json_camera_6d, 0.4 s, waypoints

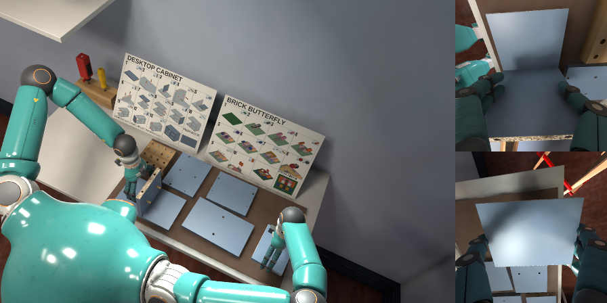R 160 329 1219, -11 58 81, -47 69 -55, 126, tips 0 -77 144, 12 76 145, -12 76 145. L -305 134 1314, 9 66 75, 51 -68 53, 88, tips 0 53 145, 12 -51 147, -12 -52 147. Base. Camera 1284, 13 -58 -80
{"right": {"position": [0.160, 0.329, 1.219], "rotation": [0.876, 0.440, -0.198, -0.470, 0.687, -0.553], "gripper": 0.126, "thumb": [0.000, -0.077, 0.144], "index": [0.012, 0.076, 0.145], "middle": [-0.012, 0.076, 0.145]}, "left": {"position": [-0.305, 0.134, 1.314], "rotation": [-0.858, -0.335, 0.389, 0.507, -0.677, 0.534], "gripper": 0.088, "thumb": [0.000, 0.053, 0.145], "index": [0.012, -0.051, 0.147], "middle": [-0.012, -0.052, 0.147]}, "base": [0.000, 0.000, 0.000]}

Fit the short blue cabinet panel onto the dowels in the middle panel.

{"right": {"position": [0.157, 0.330, 1.216], "rotation": [0.859, 0.467, -0.211, -0.500, 0.674, -0.543], "gripper": 0.121, "thumb": [0.000, -0.046, 0.152], "index": [0.012, 0.054, 0.151], "middle": [-0.012, 0.053, 0.151]}, "left": {"position": [-0.305, 0.135, 1.314], "rotation": [-0.857, -0.335, 0.390, 0.507, -0.677, 0.533], "gripper": 0.088, "thumb": [0.000, 0.053, 0.145], "index": [0.012, -0.052, 0.147], "middle": [-0.012, -0.052, 0.147]}, "base": [0.000, 0.000, 0.000]}
